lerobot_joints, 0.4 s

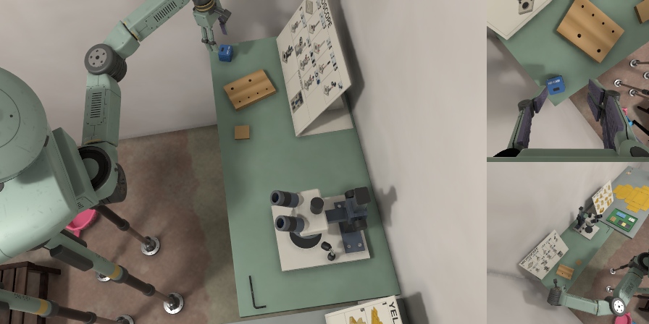R joints -70 99 80 63 78 99 61, 747 359 143, 8 -13 -99, -84 -54 0, 70. Torso joints 597. Base. Camera 459 -617 1295, 11 41 -90, 88 -46 -10
{"j1.pos": -69.7, "j2.pos": 99.5, "j3.pos": 80.0, "j4.pos": 62.6, "j5.pos": 78.1, "j6.pos": 99.0, "j7.pos": 61.4, "grip.pos": 58, "t1.pos": 597.4, "forward.pos": 0.0, "left.pos": 0.0, "turn_left.pos": 0.0}

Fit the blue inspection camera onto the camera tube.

{"j1.pos": -71.1, "j2.pos": 93.6, "j3.pos": 81.4, "j4.pos": 58.3, "j5.pos": 79.9, "j6.pos": 91.0, "j7.pos": 54.7, "grip.pos": 58, "t1.pos": 597.5, "forward.pos": 0.0, "left.pos": 0.0, "turn_left.pos": 0.0}
